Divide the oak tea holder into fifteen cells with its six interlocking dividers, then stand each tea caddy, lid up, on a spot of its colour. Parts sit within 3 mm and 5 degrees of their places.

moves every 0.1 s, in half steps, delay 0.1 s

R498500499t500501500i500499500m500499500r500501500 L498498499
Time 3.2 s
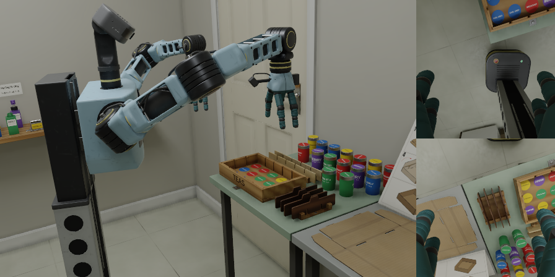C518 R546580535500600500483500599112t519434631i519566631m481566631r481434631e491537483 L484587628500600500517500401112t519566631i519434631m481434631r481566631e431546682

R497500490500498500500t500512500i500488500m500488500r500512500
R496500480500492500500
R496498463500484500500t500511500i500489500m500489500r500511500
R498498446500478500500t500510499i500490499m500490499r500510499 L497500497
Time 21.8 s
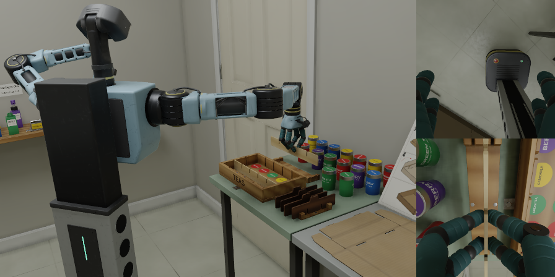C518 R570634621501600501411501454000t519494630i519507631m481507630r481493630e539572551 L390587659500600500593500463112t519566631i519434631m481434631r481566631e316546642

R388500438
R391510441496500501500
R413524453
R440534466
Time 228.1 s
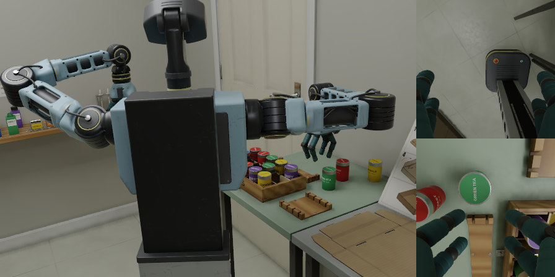C518 R588631589497600501412498453044t519470631i519530631m481531631r481470631e605573513 L426587581500600500600500496112t519566631i519434631m481434631r481566631e362545540

R632500510501500496500
R632502510
R631504512
R630506511
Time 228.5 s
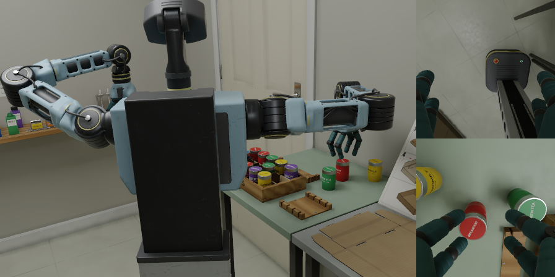C518 R614631591498600501412499453044t519470631i519530631m481530631r481470631e605573514 L426587581500600500600500496112t519566631i519434631m481434631r481566631e362545540

R625510512
R611514509499500496500
R589518506
R554514502
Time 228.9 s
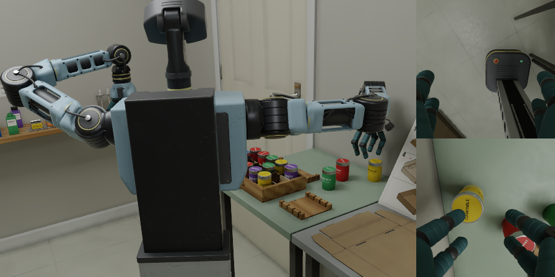C518 R635633593498600501412498453044t519470631i519530631m481530631r481470631e604576522 L426587581500600500600500496112t519566631i519434631m481434631r481566631e362545540

hold
hold
hold
hold
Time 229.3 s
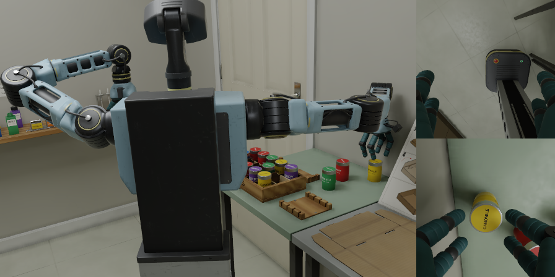C518 R640634593499600500412500453044t519470631i519530631m481530631r481470631e602578526 L426587581500600500600500496112t519566631i519434631m481434631r481566631e362545540

R501520498
R501538496
R501546496
R499540497t500505500i500496501m500494500r500504501
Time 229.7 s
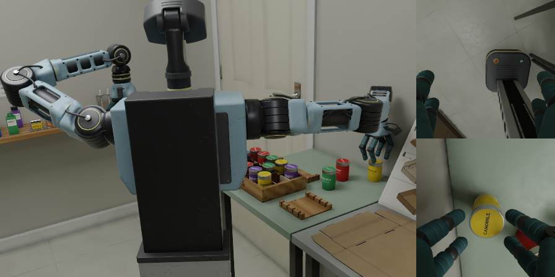C518 R641638593500600500412500453044t519470631i519530631m481530631r481470631e602579527 L426587581500600500600500496112t519566631i519434631m481434631r481566631e362545540

R498524499
R497512497t500505500i500496500r500505500
Rt500505500i500495500m500495500r500505500
R499500497t500502499i500496499m500495499r500504499
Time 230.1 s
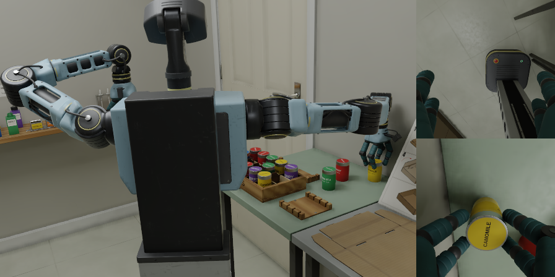C518 R640643593500600500412500453035t519475631i519526631m481525631r481474631e602580527 L426587581500600500600500496112t519566631i519434631m481434631r481566631e362545540

Rt500509497i500485496m500485495r500515496
Rt500514495i500477492m500477491r500522492
Ri500480493m500480493r500520493
Ri500482494r500518494
Rt499511497i500483494m500483494r500517494
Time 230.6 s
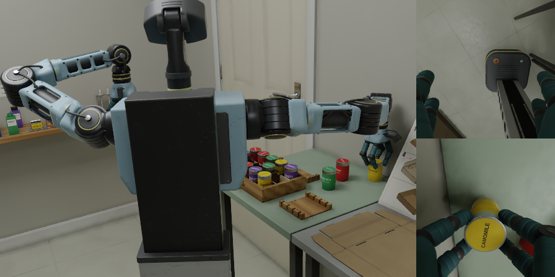C518 R641643593500600500412500453027t519478630i519522630m481521630r481478630e602580527 L426587581500600500600500496112t519566631i519434631m481434631r481566631e362545540

R496496499i500484494m500484494
Ri500484495m500485495r500516495
Rt500510497i500485495r500515495
R497496497
Rm500485495
hold
Ri500486495
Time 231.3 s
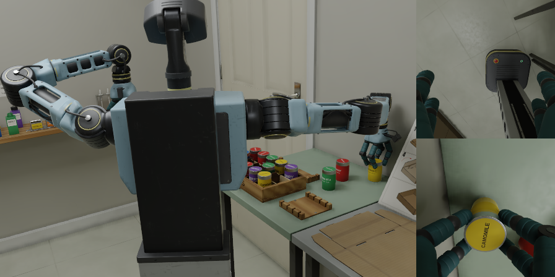C518 R640643593500600500412500453028t519478630i519522630m481521630r481478630e602580527 L426587581500600500600500496112t519566631i519434631m481434631r481566631e362545540

R496482499m500486495
R492454497
R477424494
R451402489
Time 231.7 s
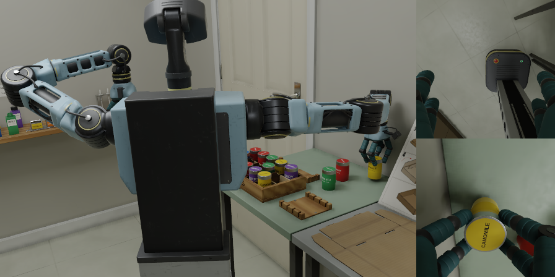C518 R640639593500600500412500453028t519478630i519522630m481521630r481478630e602579526 L426587581500600500600500496112t519566631i519434631m481434631r481566631e362545540

R421398485t499511497i500483494m500483494r500517494
R398406482i500482494m500482494r500518494
R382424480
R372440479
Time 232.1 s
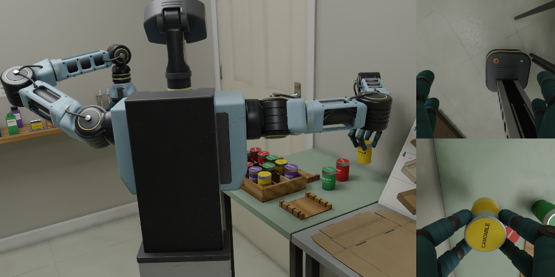C518 R627623591501600501412501453028t519478630i519522630m481521630r481478630e604574518 L426587581500600500600500496112t519566631i519434631m481434631r481566631e362545540

R364456478
R359468479
R357480478i500483494m500483494r500517494
R355490477
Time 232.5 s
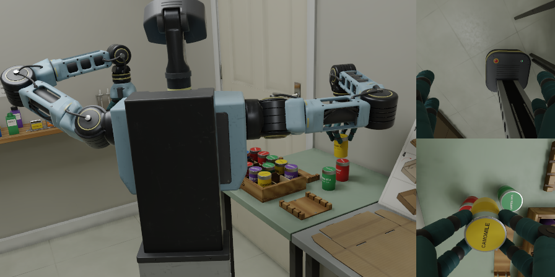C518 R604615588501600501412501453028t519478630i519522630m481521631r481478630e605571512 L426587581500600500600500496112t519566631i519434631m481434631r481566631e362545540

R355496477
R355500477
R355500477
R355502477497500503500e494512547 Le500500500
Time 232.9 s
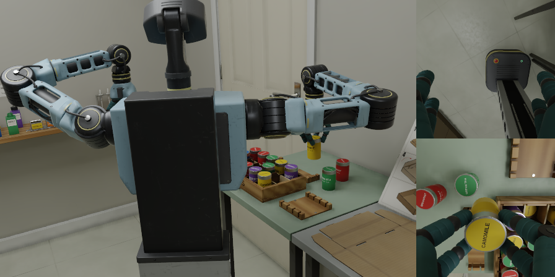C518 R580615584501600501411501453028t519478630i519522630m481521631r481478630e605571512 L426587581500600500600500496112t519566631i519434631m481434631r481566631e362545540

R359508479
R366514479
R392534481
R434558488
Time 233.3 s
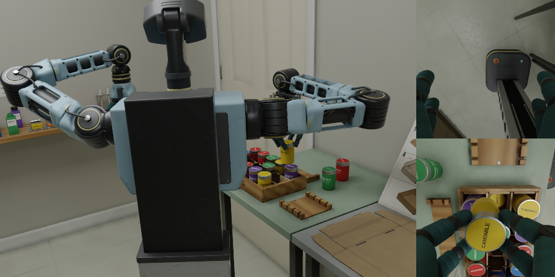C518 R556616581500600500411500454028t519478630i519522630m481521631r481478630e604573521 L425587581500600500600500496112t519566631i519434631m481434631r481566631e362545540

R470562494
R493544495
hold
hold
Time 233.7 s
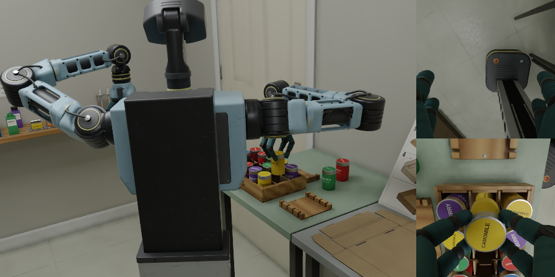C518 R551625580499600500411499454028t519478630i519522630m481521631r481478630e603576525 L426587581500600500600500496112t519566631i519434631m481434631r481566631e362545540

hold
R498498499
hold
R500510500
R500530500
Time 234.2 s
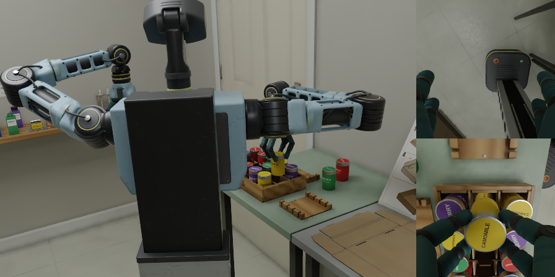C518 R550626580499600500411499453028t519478630i519522630m481521631r481478630e603576525 L425587581500600500600500496112t519566631i519434631m481434631r481566631e362545540

R500556500502500501500
R500574500
R500572500
R499552497
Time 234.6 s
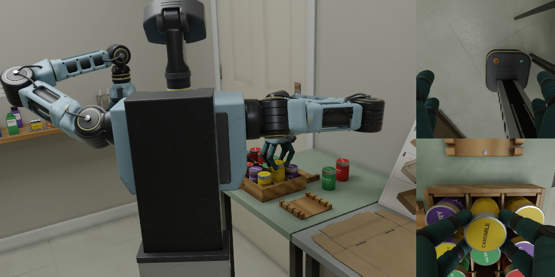C518 R551635580499600500412499453028t519478630i519522630m481521631r481478630e603578524 L425587581500600500600500496112t519566631i519434631m481434631r481566631e362545540

R499530497t500505499i500492498m500492498r500508498
Rt500499500i500499500m500499500r500499500
Rt500498500i500502500m500502500r500498500
R501496498t500497500i500502500m500503500r500498500
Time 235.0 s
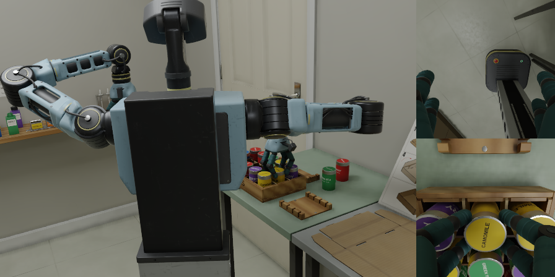C518 R550641580499600500412499453030t519476630i519523631m481522631r481477631e603580524 L425587581500600500600500496112t519566631i519434631m481434631r481566631e362545540

R501488498t500499500m500501500
R501478498t500497500i500503500m500503500r500498500
R499476497t500496500i500505500m500505500r500495500
Rm500506500
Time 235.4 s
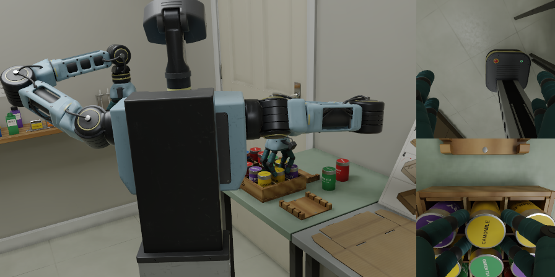C518 R551639580499600500412499453036t519474630i519526631m481525631r481475631e603579524 L425587581500600500600500496112t519566631i519434631m481434631r481566631e362545540

Rt500497501
R501498498
hold
hold
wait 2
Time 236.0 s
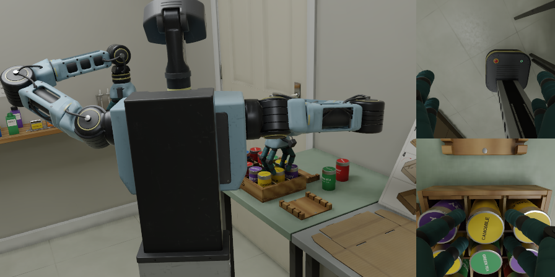C518 R551637580499600500412499453043t519470631i519529631m481530631r481471631e603579524 L425587581500600500600500496112t519566631i519434631m481434631r481566631e362545540

R500500500
hold
hold
R501500498
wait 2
R507474498
R520454498
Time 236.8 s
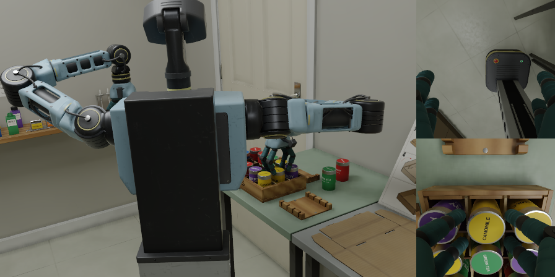C518 R551637581499600500412499453043t519470631i519529631m481530631r481471631e603579524 L425587581500600500600500496112t519566631i519434631m481434631r481566631e362545540

R558452499
R597470500
R627488500
R640496500
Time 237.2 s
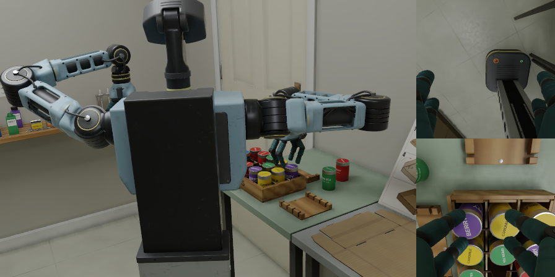C518 R562631581499600500412499453043t519470631i519529631m481530631r481471631e604575518 L425587581500600500600500496112t519566631i519434631m481434631r481566631e362545540

R639502502
R637508503
R618516501501502496500
R596522499
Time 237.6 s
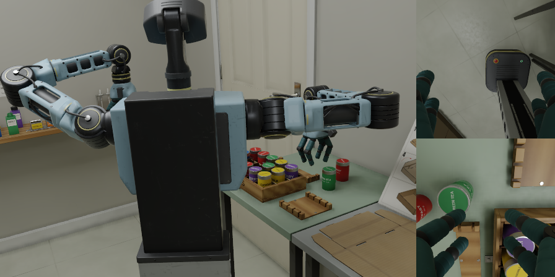C518 R586631581498600500412498453043t519470631i519529631m481530631r481471631e605571508 L426587581500600500600500496112t519566631i519434631m481434631r481566631e362545540

R558518499
R528510499
R507502498
hold
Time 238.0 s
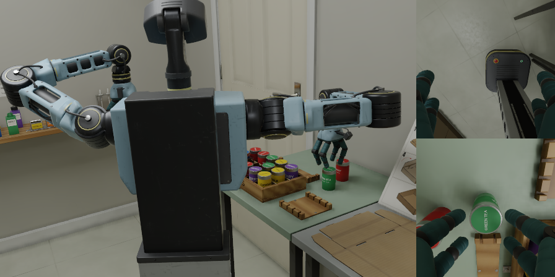C518 R596634581499600501411500454043t519470631i519529631m481530631r481471631e605570506 L426587581500600500600500496112t519566631i519434631m481434631r481566631e362545540

hold
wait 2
R496498499
hold
hold
